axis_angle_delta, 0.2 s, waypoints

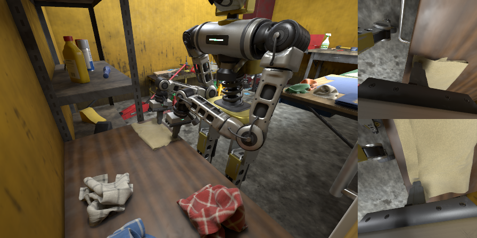R 263 -233 835, 13 -5 -99, 99 2 13, 0. L 261 -69 836, 13 -21 -97, 99 4 13, 0. Base. Camera 590 516 1269, -46 -76 -46, -85 52 -2

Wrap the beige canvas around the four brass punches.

right position: -0.4 0.0 -0.4; rotation: -0.29 0.95 0.06 0.3
left position: -0.4 0.1 -0.5; rotation: 0.99 0.10 -0.08 0.5
base: 0.0 0.0 0.0
